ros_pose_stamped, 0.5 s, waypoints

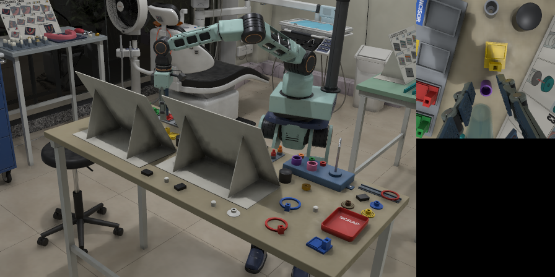R 379 -482 954, -1 0 -100, 97 23 -1, 40. Base. Camera 2048 295 1676, -86 -30 -41, -34 94 3
pose: {position: {x: 0.3787, y: -0.4825, z: 0.9544}, orientation: {x: -0.620, y: -0.784, z: 0.002, w: 0.003}}
gripper: {position: 0.0404}
base: {forward: 0.0000, left: 0.0000, turn_left: 0.000}

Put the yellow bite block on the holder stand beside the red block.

pose: {position: {x: 0.3999, y: -0.4653, z: 0.9290}, orientation: {x: -0.743, y: -0.670, z: 0.003, w: 0.003}}
